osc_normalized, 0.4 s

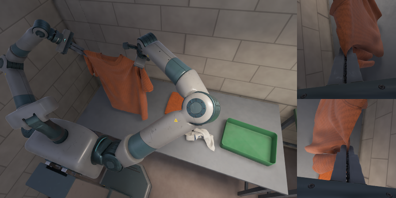R 558 -162 736, 35 45 -82, 92 0 40, 3. L 560 180 737, 35 -45 -82, -92 0 -39, 3. Base. Camera -42 -505 1342, 52 27 -81, 33 -94 -10

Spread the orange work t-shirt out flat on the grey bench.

[0.001, -0.026, 0.005, 0.000, 0.000, 0.000, 1.00, 0.000, 0.020, -0.001, 0.000, 0.000, 0.000, 1.00, 0.000, 0.000, 0.000]
